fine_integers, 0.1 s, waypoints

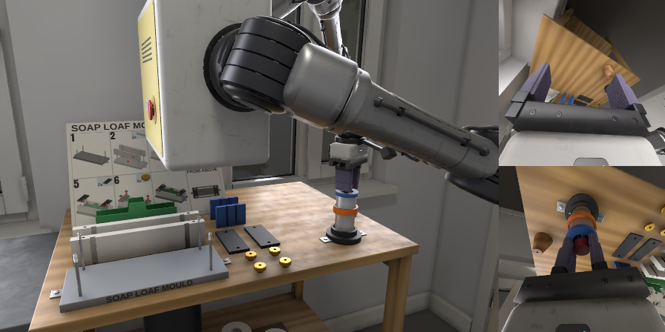R 357 -11 140, 0 0 -100, -90 -44 0, 24. L 532 320 277, 0 0 -100, 36 -93 0, 94. Base. Camera -162 -673 387, 36 90 -24, 93 -37 0
35704,-1130,13995,26655,-16545,25,2432,53234,32008,27684,30883,5758,2,9400,0,0,0

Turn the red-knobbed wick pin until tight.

35783,-1136,13986,26686,-16525,-55,3433,53263,31998,27702,30881,5758,6,9400,65,-42,0
